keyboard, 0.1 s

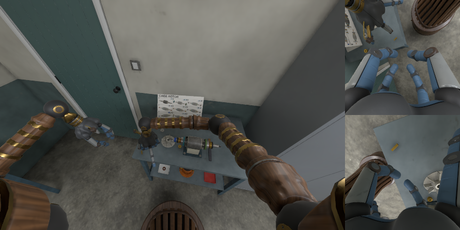R -172 813 427, -4 100 -4, 94 5 34, 19, tips 0 -20 162, 143 0 161, 0 19 163, -146 0 157. L -397 611 376, 42 91 0, 25 -12 -96, 43, tips 0 31 179, 31 0 179, 0 -31 179, -32 0 179. Base. Head 0 46. Camera 896, 0 72 69, 100 0 0

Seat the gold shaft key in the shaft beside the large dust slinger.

R> a20 f8 w1 e2 l1
